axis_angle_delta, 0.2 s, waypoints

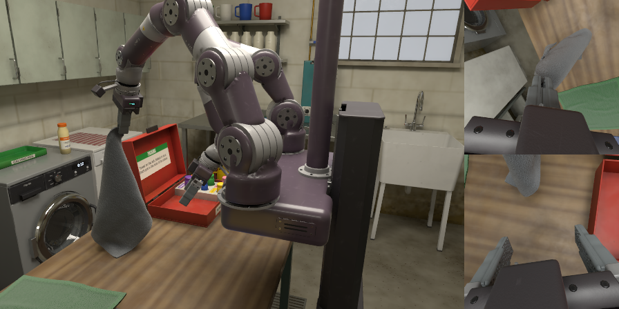R 349 -96 178, 53 17 -83, 31 -95 0, 94. L 528 -32 395, 31 -14 -94, -77 55 -33, 4. Base. Camera -116 814 623, 31 -91 -29, -94 -33 1

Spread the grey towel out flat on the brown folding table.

right position: 0.0 0.0 0.0
left position: 0.0 0.0 0.0; rotation: 0.82 0.20 -0.54 0.1; gripper: 0.0
base: 0.0 0.0 0.0
